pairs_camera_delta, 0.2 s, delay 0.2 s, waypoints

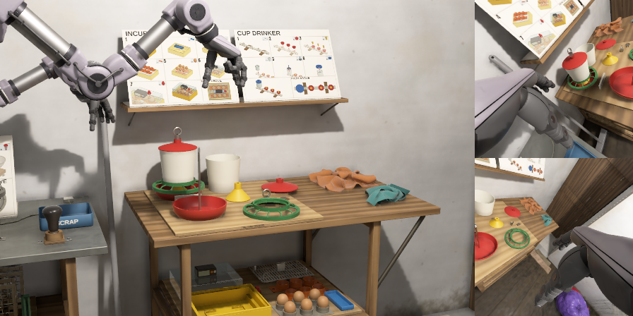R -40 -210 1679, 0 98 21, 81 -12 57, 96, tips 15 -12 123, 26 105 124, 5 106 125, -11 40 66, -27 38 60. L -456 -115 2008, 11 96 26, -30 28 -91, 96, tips 15 12 123, 26 -105 124, 5 -106 125, -16 -106 122, -40 -102 103. Base. Camera 641, 0 -98 -21

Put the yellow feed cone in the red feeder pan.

R: position x=+0 y=+1 z=+0 rotation rx=+0.0 ry=-0.5 rz=-0.1 thumb thumb_x=+0 thumb_y=+0 thumb_z=+0 index index_x=+0 index_y=+0 index_z=+0 middle middle_x=+0 middle_y=+0 middle_z=+0 ring ring_x=+0 ring_y=-1 ring_z=+0 little little_x=+0 little_y=+0 little_z=+1 | L: position x=+0 y=+0 z=-1 | base forward=-5 left=-41 turn_left=+4.1
